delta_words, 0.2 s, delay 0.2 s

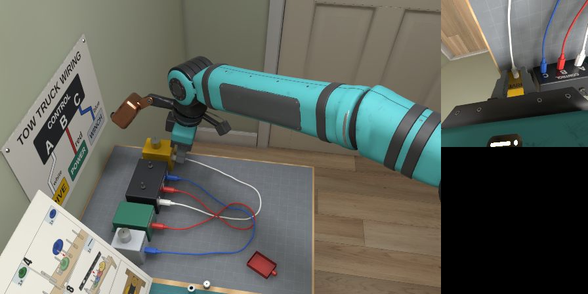R -95 734 675, -17 98 3, -15 0 -99, 26. Camera 780, 0 73 69, 100 0 0

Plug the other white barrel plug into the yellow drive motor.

R right 40 up 84 near 6 tipaway 0
